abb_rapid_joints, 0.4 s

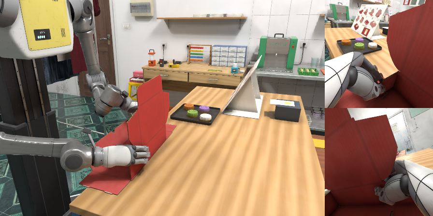R joints 6 30 -46 92 20 4 66, 547 -78 902, 16 88 -45, 97 -5 26, 0, tips 20 59 128, 24 72 135, 7 69 135, -11 67 131. L joints -3 14 -48 102 -46 -78 136, 499 137 900, 61 -23 -76, -38 -92 -2, 0, tips 17 -43 134, 25 -59 136, 6 -55 134, -12 -51 131. Torso joints 914. Base. Camera 943 -759 1366, -38 85 -35, 91 41 -1
T_ROB_R: MoveAbsJ [5.6,30.5,-46.0,91.6,20.4,3.9,66.2], vmax, fine, tool0;
T_ROB_R: g_MoveTo 0.0;
T_ROB_R: Set_thumb [20.5,59.0,127.9];
T_ROB_R: Set_index [24.3,71.8,134.9];
T_ROB_R: Set_middle [6.7,69.2,134.8];
T_ROB_R: Set_ring [-11.4,66.9,131.1];
T_ROB_L: MoveAbsJ [-2.9,13.7,-48.1,101.6,-45.9,-78.1,136.0], vmax, fine, tool0;
T_ROB_L: g_MoveTo 0.0;
T_ROB_L: Set_thumb [17.3,-42.8,134.0];
T_ROB_L: Set_index [25.0,-58.6,136.3];
T_ROB_L: Set_middle [5.8,-55.0,134.3];
T_ROB_L: Set_ring [-11.9,-50.7,130.6];
Set_torso [914.3];
Set_base [0.0,0.0,0.0];

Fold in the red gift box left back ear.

T_ROB_R: MoveAbsJ [5.3,30.1,-46.2,91.4,20.4,3.1,66.3], vmax, fine, tool0;
T_ROB_R: Set_thumb [21.4,75.7,117.9];
T_ROB_R: Set_index [22.3,52.6,128.8];
T_ROB_R: Set_middle [5.9,59.1,130.8];
T_ROB_R: Set_ring [-11.4,61.6,129.7];
T_ROB_L: MoveAbsJ [-2.8,14.7,-47.4,103.2,-44.7,-77.9,134.3], vmax, fine, tool0;
T_ROB_L: g_MoveTo 0.7;
T_ROB_L: Set_thumb [16.9,-40.9,133.2];
T_ROB_L: Set_index [25.0,-59.5,136.3];
T_ROB_L: Set_middle [5.8,-56.1,134.3];
T_ROB_L: Set_ring [-11.9,-52.7,130.5];
